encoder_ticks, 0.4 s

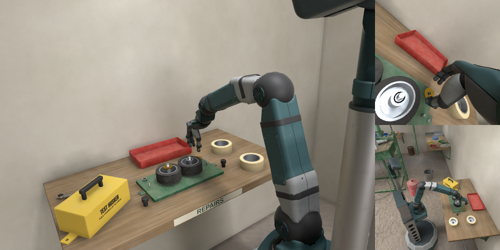R joints 30 12 102 29 0, 550 -269 946, 0 0 -100, 87 -50 0, 45, tips 15 17 124, 24 77 125, 7 77 125. Torso joints 456. Base. Camera -68 630 1434, 55 -76 -34, -82 -56 -7
2393,2182,3212,2375,2044,45,15,17,124,24,77,125,7,77,125,456,0,0,2048

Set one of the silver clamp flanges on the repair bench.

2334,2100,3295,2377,2047,45,15,16,124,24,78,125,7,77,125,456,0,0,2048
